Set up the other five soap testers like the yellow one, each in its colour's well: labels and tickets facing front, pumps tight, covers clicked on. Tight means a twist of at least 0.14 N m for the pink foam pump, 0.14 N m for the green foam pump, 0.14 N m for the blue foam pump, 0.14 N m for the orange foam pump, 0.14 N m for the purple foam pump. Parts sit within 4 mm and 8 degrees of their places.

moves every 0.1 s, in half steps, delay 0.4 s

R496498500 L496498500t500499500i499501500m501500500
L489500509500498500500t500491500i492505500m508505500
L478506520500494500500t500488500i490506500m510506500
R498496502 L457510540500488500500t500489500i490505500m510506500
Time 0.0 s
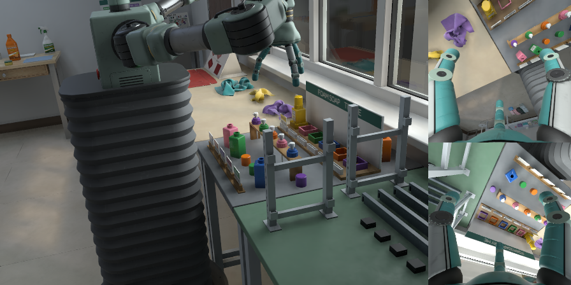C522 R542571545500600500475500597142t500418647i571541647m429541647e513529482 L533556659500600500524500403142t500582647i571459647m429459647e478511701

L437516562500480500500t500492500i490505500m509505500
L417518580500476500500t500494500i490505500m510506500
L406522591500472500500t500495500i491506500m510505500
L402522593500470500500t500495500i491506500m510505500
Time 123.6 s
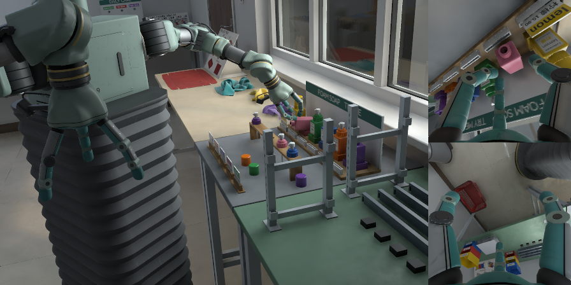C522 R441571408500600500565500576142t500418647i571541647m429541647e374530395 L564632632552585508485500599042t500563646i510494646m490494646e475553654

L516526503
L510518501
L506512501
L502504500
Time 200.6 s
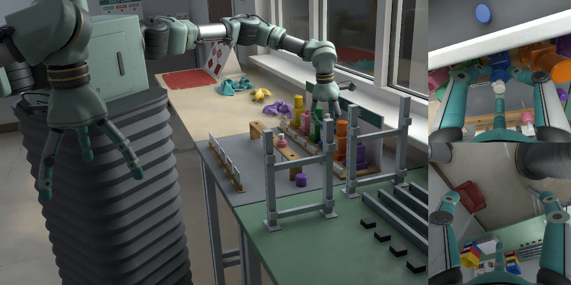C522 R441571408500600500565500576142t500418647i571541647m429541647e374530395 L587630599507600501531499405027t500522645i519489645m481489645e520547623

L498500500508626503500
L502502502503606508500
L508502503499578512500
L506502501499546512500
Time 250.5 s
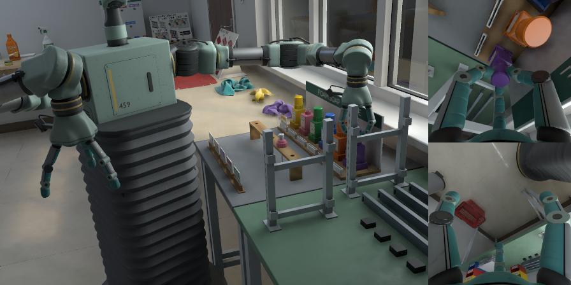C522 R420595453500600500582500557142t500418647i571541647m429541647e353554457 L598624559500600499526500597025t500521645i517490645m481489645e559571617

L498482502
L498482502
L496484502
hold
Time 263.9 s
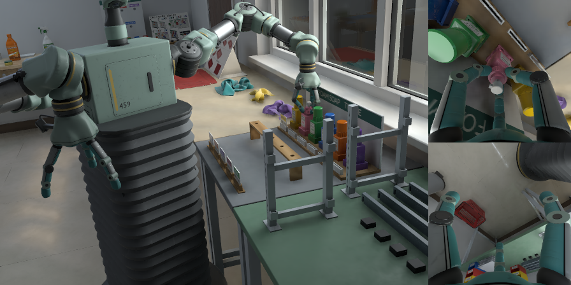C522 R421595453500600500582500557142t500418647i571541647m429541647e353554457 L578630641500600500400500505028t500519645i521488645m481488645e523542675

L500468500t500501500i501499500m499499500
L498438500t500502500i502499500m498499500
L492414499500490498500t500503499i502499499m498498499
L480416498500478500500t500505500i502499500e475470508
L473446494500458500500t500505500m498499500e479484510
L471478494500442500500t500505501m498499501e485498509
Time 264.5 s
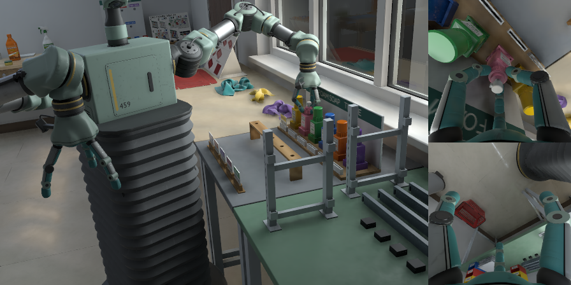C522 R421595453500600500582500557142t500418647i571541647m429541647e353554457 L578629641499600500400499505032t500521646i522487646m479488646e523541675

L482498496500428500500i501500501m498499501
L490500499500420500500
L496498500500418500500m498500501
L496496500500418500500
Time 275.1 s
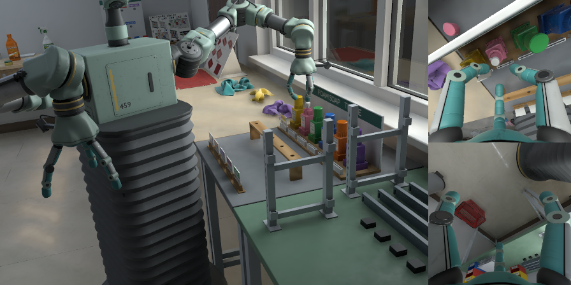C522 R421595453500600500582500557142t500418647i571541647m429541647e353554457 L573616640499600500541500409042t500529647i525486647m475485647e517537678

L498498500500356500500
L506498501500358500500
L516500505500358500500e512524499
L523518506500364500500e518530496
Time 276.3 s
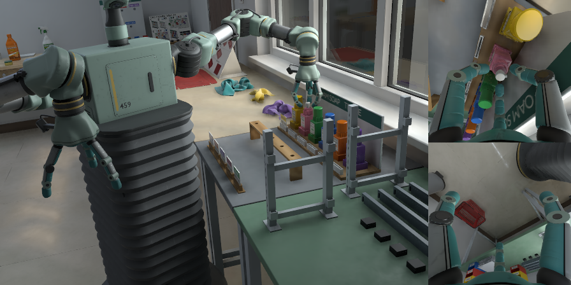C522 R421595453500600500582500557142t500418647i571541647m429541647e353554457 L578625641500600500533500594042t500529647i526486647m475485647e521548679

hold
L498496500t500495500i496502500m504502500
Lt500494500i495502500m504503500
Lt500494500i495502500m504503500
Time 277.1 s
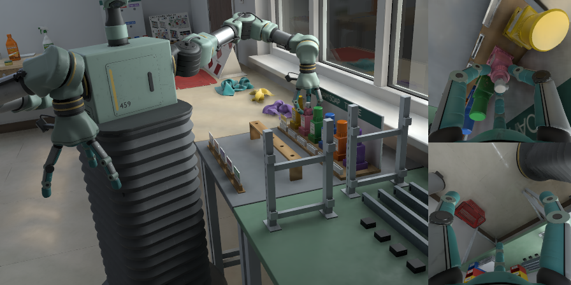C522 R421595453500600500582500557142t500418647i571541647m429541647e353554457 L578630641500600500526500597035t500525647i522487647m478487647e522550679

Lt500478490i476513486m523513486
L496496500500506498500t500477489i474515484m526515484
L492496499503540492500i475515484
L486494497505578488500t500479489
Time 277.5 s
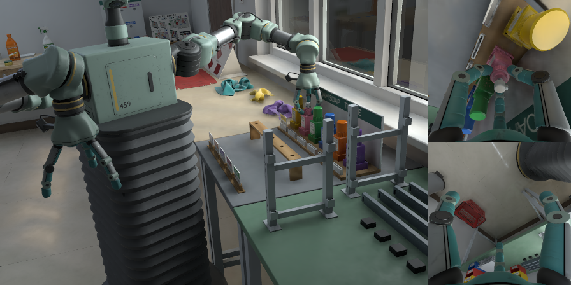C522 R421595453500600500582500557142t500418647i571541647m429541647e353554457 L578630641500600500526500597031t500524647i520489647m480489647e522550679

L486496497507608489500e488484505
L490496499506620495500e494486501
L496496500506626499500e502488496
L498496500506628501500
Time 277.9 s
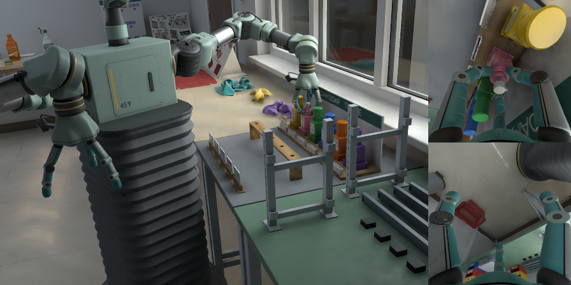C522 R421595453500600500582500557142t500418647i571541647m429541647e353554457 L577631641502600501537499593028t500521646i519488646m480489646e521550679

L498496500508628501500
L498496500508628501500e507488491
L496496500508628501500
L496496500508628501500
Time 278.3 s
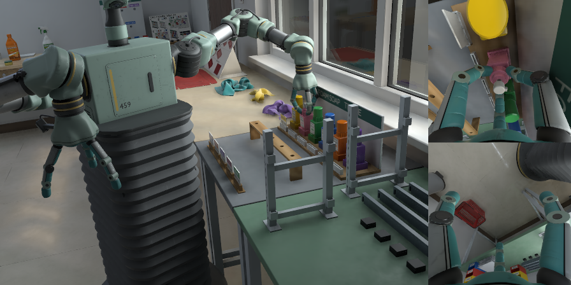C522 R421595453500600500582500557142t500418647i571541647m429541647e353554457 L576630641506600501593494536028t500521646i519488646m480489646e520546679

L496496500508626501500
L498496500508626503500e503486494
L498496500506628503500
L498496500506628503500
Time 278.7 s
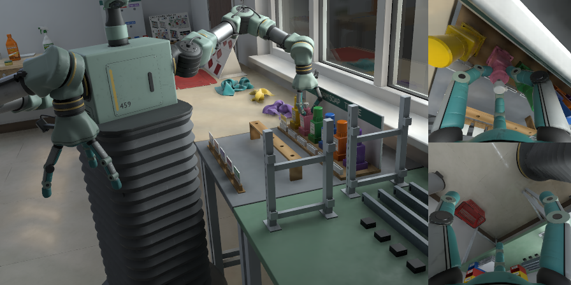C522 R421595453500600500582500557142t500418647i571541647m429541647e353554457 L576630640506600502595495470028t500521646i519488646m480489646e520545678

L496496502506628501500e503490494
L496496502508628501500
L496496500508628501500
L498496500508628501500e505492493
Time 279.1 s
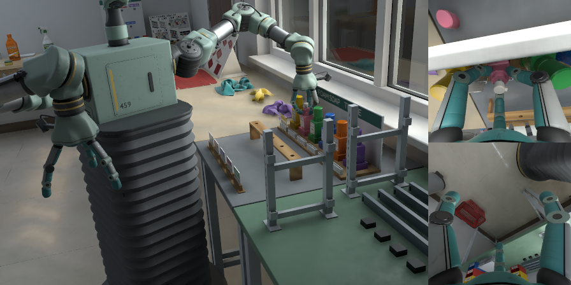C522 R421595453500600500582500557142t500418647i571541647m429541647e353554457 L576631640505600502549499413028t500521646i519488646m480489646e521542677

L498496500506628501500
L498496500506628501500
L496496500506628501500t500480490i477518485m527513484
L498496502508628503500e505494493
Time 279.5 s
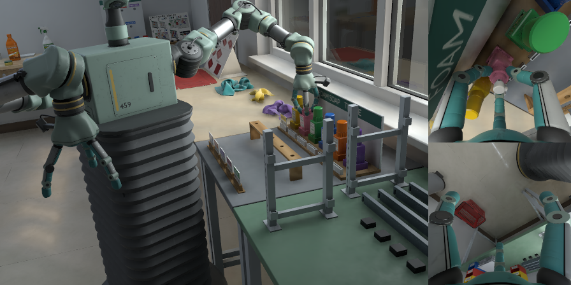C522 R421595453500600500582500557142t500418647i571541647m429541647e353554457 L576631640506600502474503403028t500521646i519488646m480489646e521540676

L504496502505622508500i480523484m530507484
L508498503501608512500i483526484m531503484
L508498503499574510500i485528485m532502484
L504496502499538506500i485531484m528497487
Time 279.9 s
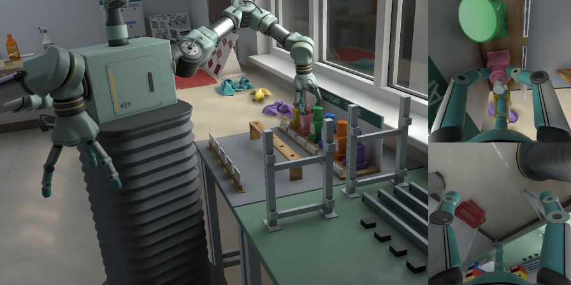C522 R421595453500600500582500557142t500418647i571541647m429541647e353554457 L576631640506600501415506448028t500521646i515483646m478495646e522538675

Li486534484m527494489
L500496498i487535484m527492489
Lt499479489i488537483m527490489
Lt499484492i490529488m521494492
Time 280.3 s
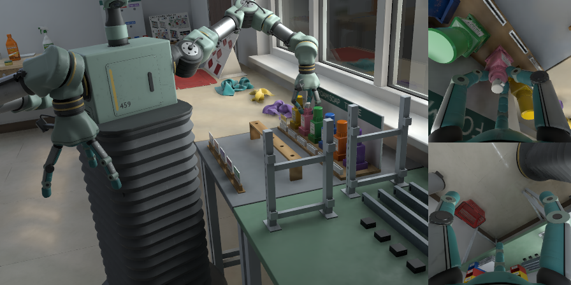C522 R421595453500600500582500557142t500418647i571541647m429541647e353554457 L577631641500600500400500503027t500521646i513480645m481500643e524538673

L500494498t500494498i495509497m506500498
L498488498t500501500i500499500m499500500
L498466498t500502500i502499500m498498500
L498440500t500503500i504499500m498497500
L496414500t500503500i504499500m497497500e478468504
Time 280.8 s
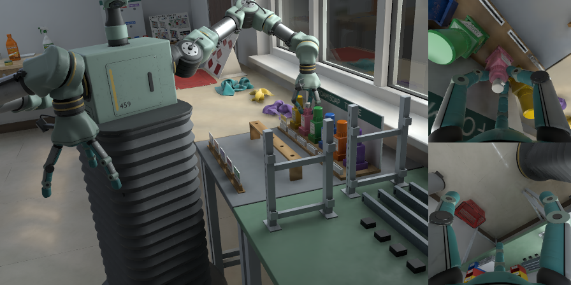C522 R421595453500600500582500557142t500418647i571541647m429541647e353554457 L578631641499600500400499503027t500522646i513480645m481500643e525538673

L496402504500498500500t500505500i507502501m496492502e474464504
L503398512500484500500i508505501m496490502e478464500
L512400527500464500500i507505501m498490502
L524412548500432502500i505504501
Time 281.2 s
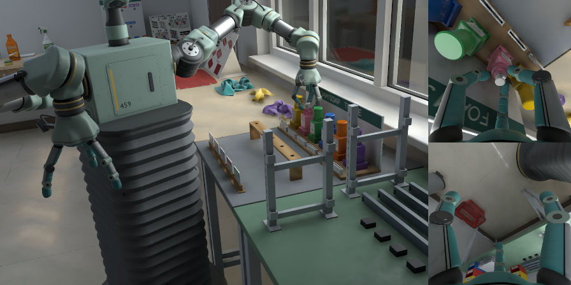C522 R421595453500600500582500557142t500418647i571541647m429541647e353554457 L578623641500600500400500505034t500526647i516478645m478498644e522534673

L534426567500404502500m499496501
L543448583500380502500
L548468588500370502500e519506488
L548492592502366502500e531520487
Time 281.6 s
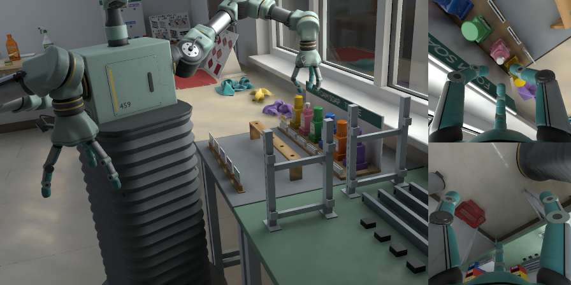C522 R421595453500600500582500557142t500418647i571541647m429541647e353554457 L579608643500600500400500492041t500529647i523483646m475488646e519530674

L548508592502366504500e539532485
L546520588504370504500e543538482
L541526581504380502500
L532526563504404502500
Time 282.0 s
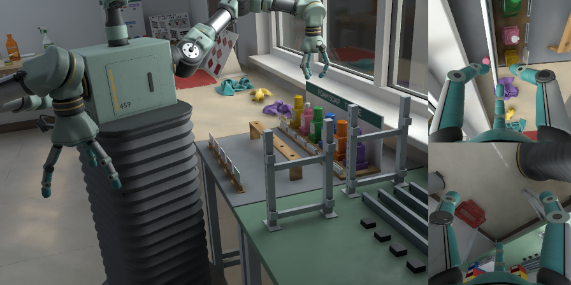C522 R421595453500600500582500557142t500418647i571541647m429541647e353554457 L588600659498600499437498423043t500530647i525485647m474486646e520528671

R496498500 L522522546504432500500
L510514527502462500500
hold
hold
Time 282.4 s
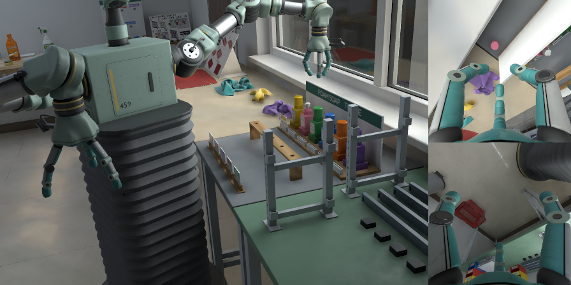C522 R421595453500600500582500557142t500418647i571541647m429541647e353554457 L595603672496600499498499400043t500530647i525485647m474486646e526533669

L498496500
hold
hold
Lt500514500i493505500m507503501
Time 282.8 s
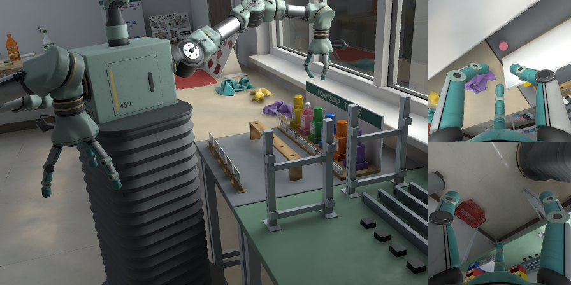C522 R421595453500600500582500557142t500418647i571541647m429541647e353554457 L597606677496600499521500402043t500530647i525485647m474486646e530537668

Lt500516501i495504502m506503502
Lt500516500i495504501m506503501
Lt500512500i494503501m506504501
Li492504499m507504499
Li492504499m508505499
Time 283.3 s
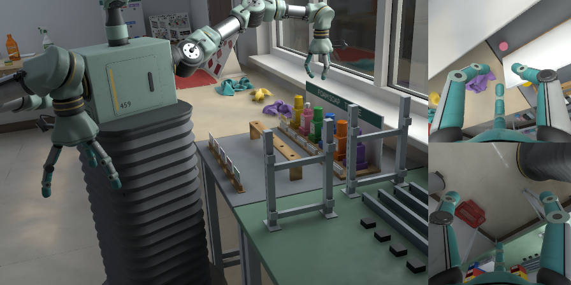C522 R421595453500600500582500557142t500418647i571541647m429541647e353554457 L597606677496600499521500402044t500537647i523487647m477487647e530537668

Li493504498m507504498
hold
hold
L496508500500504500500
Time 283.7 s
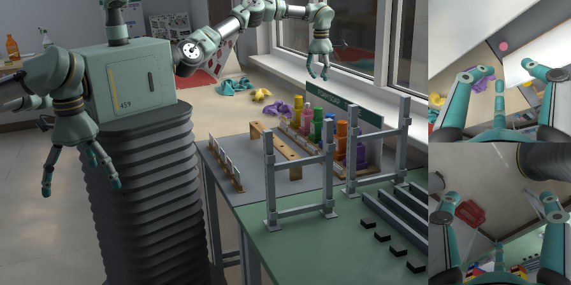C522 R421595453500600500582500557142t500418647i571541647m429541647e353554457 L597606677496600499521500402042t500551647i515491648m484491648e530537668

L496524498500508498500
L496546498
L498564500
L498580500
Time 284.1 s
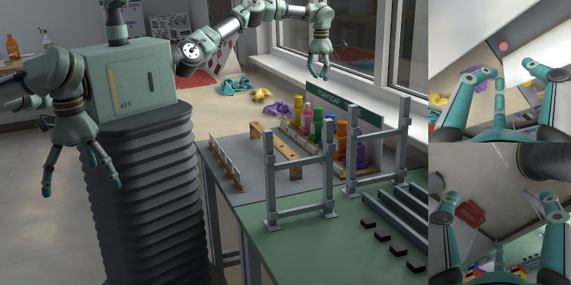C522 R421595453500600500582500557142t500418647i571541647m429541647e353554457 L597606677496600499521500402034t500552647i510494646m490494646e530537668

L498590500
L498592500
L498592500
L498590502502500500500
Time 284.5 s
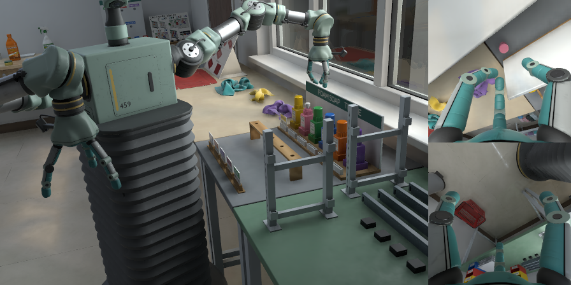C522 R421595453500600500582500557142t500418647i571541647m429541647e353554457 L597615677497600499518499402034t500552647i510494646m490494646e530540669

L496588500
L496582500
L498572500
L498554502
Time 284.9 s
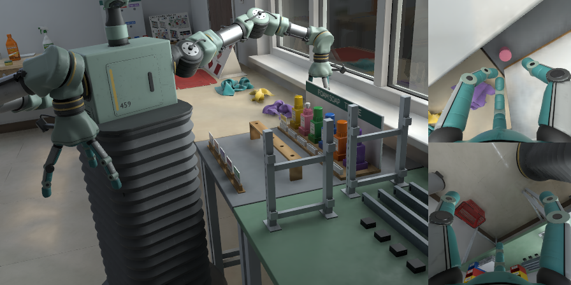C522 R421595453500600500582500557142t500418647i571541647m429541647e353554457 L597632677497600499518499402034t500552647i510494646m490494646e533548669

L498540502
L498522502
L498510500
L496502500
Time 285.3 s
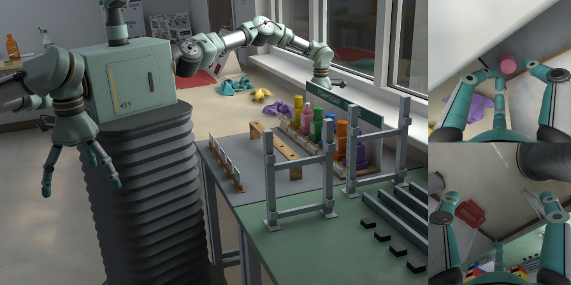C522 R421595453500600500582500557142t500418647i571541647m429541647e353554457 L597646677497600500518500402034t500552647i510494646m490494646e536555666

hold
hold
L498496500
hold
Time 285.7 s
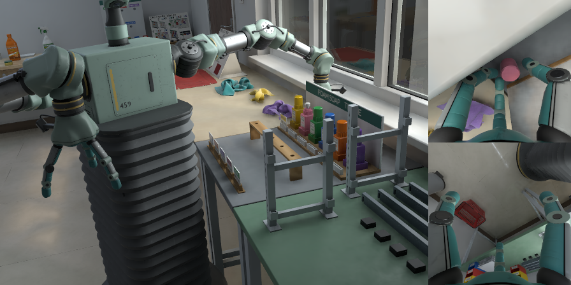C522 R421595453500600500582500557142t500418647i571541647m429541647e353554457 L597651677497600500518500402034t500552647i510494646m490494646e538558665

Lt500488499i497502500m503502500
Lt500482499
hold
Lt500491500
Lt500489500i498502500m503503500
Lt500485499i497504500m504505499
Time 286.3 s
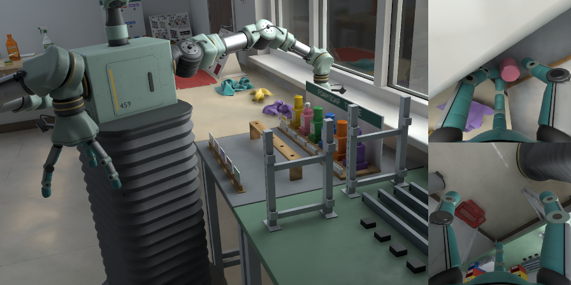C522 R421595453500600500582500557142t500418647i571541647m429541647e353554457 L597651677497600500518500402032t500550647i510494646m490495646e538558665

Lt500482497i496506499m504507498
Lt500481495i496508497m505510496
Lt500481492i495511494m505513493
Lt500483492i496512494m504515493
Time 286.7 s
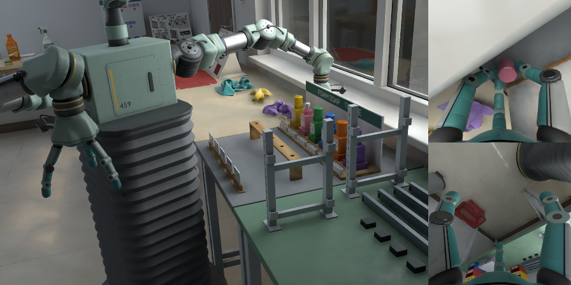C522 R421595453500600500582500557142t500418647i571541647m429541647e353554457 L597651677497600500518500402022t500538647i508494647m492494647e538558665

hold
hold
hold
hold
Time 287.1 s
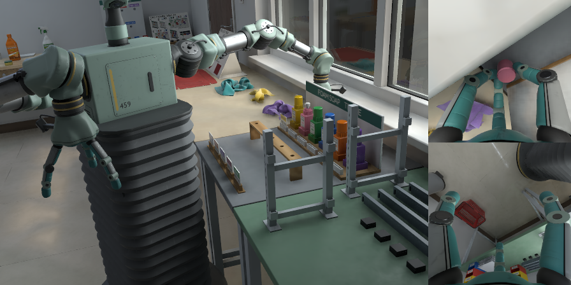C522 R421595453500600500582500557142t500418647i571541647m429541647e353554457 L597650677497600500518500402021t500535648i507493648m492493648e538558665

L498486500
L498472500
L498450502
L496432500e483472518
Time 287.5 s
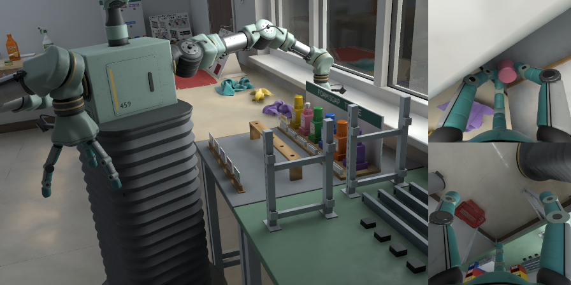C522 R421595453500600500582500557142t500418647i571541647m429541647e353554457 L597651677497600500518500402021t500536647i507495647m492494647e538558665

L496416502e477464518
L496406500e476462518
L498400502
L498396500
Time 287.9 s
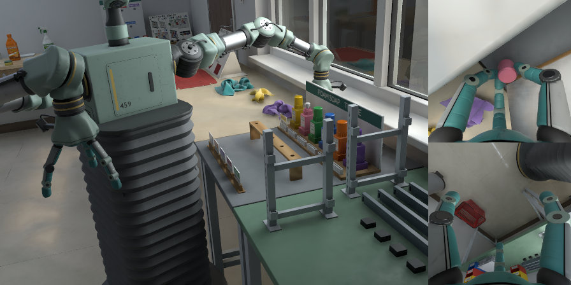C522 R421595453500600500582500557142t500418647i571541647m429541647e353554457 L597646677497600500518500402021t500536647i507495647m492494647e537556666

L498392500
L496394500
L496410500
L496428498498498500500
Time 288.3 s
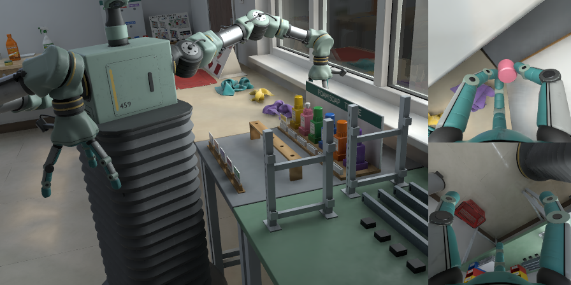C522 R421595453500600500582500557142t500418647i571541647m429541647e353554457 L597630677497600500518500402021t500536647i507495647m492494647e533550669

L493438493500484500500
L488438481500464500500
L477438466502432498500
L470438450502404498500
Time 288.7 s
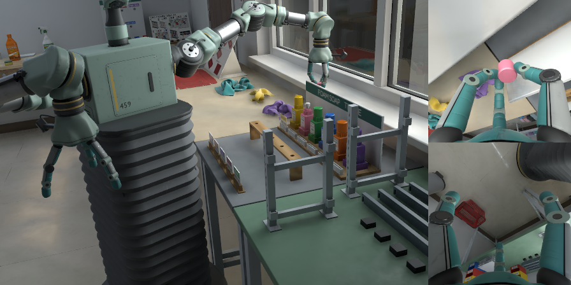C522 R421595453500600500582500557142t500418647i571541647m429541647e353554457 L597613677497600500518500402021t500536647i507495647m492494647e530541669

L463446441502384498500e463456511
L462456437500378498500
L462468437500376498500
L463478439500376498500
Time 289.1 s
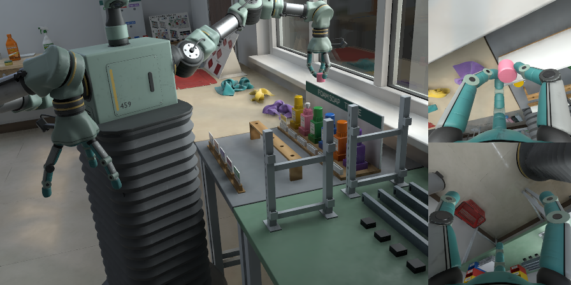C522 R421595453500600500582500557142t500418647i571541647m429541647e353554457 L594602672498600500550501413021t500536647i507495647m492494647e526532669

L463490439500374498500
L462498437498374498500
L462506437498376498500e485492507
L463514439496378498500
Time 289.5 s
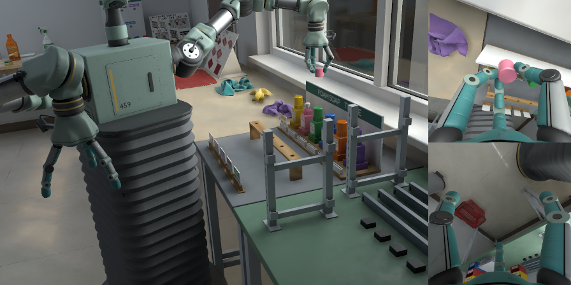C522 R421595453500600500582500557142t500418647i571541647m429541647e353554457 L589596662499600499592500460021t500536647i507495647m492494647e521527671

L465524439496380498500
L465534441496382498500
L467544445496388500500
L472552454496406500500e512522503
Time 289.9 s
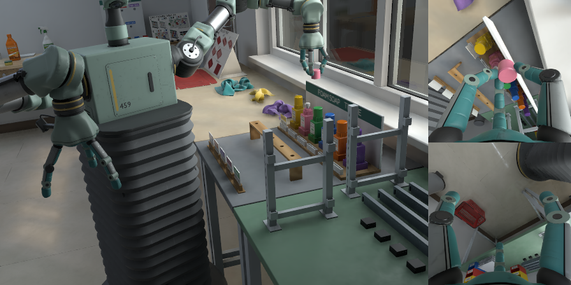C522 R421595453500600500582500557142t500418647i571541647m429541647e353554457 L583596651501600499595499533021t500536647i507495647m492494647e517523671

L479556466496432500500e516528505
L486554481498460500500e516528505
L493546493
L496532500
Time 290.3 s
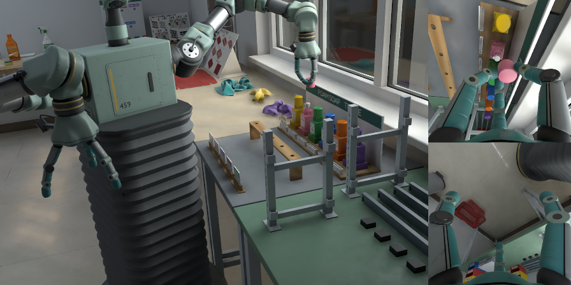C522 R421595453500600500582500557142t500418647i571541647m429541647e353554457 L578603641503600499552500585021t500536647i507495647m492494647e516524673

L498518500
hold
L496500500
L496498502
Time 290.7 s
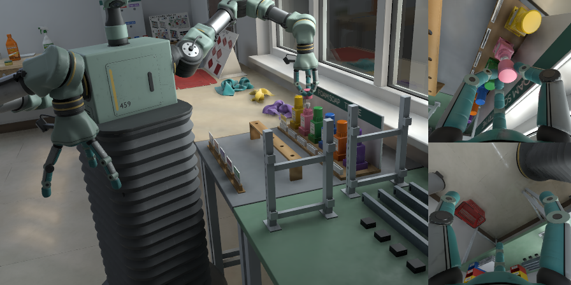C522 R421595453500600500582500557142t500418647i571541647m429541647e353554457 L576612637503600498530501595021t500536647i507495647m492494647e518528673

hold
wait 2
L498506502
L498516502
L498528502
